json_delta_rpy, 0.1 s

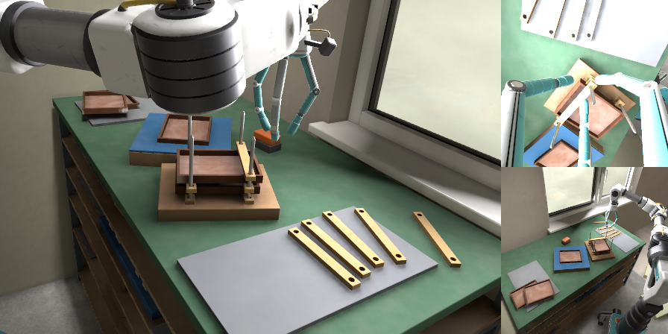R 365 -587 1002, 0 0 -100, -63 77 0, 39, tips 0 -26 200, 23 13 200, -23 13 199. Base. Camera -362 -807 1290, 84 31 -44, 38 -92 8

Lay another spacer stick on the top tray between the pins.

{"arm": {"position": {"x": -10.4, "y": -15.1, "z": -13.9}, "rotation": {"roll": 0.0, "pitch": 0.0, "yaw": 1.7}, "grip": 0.22}}
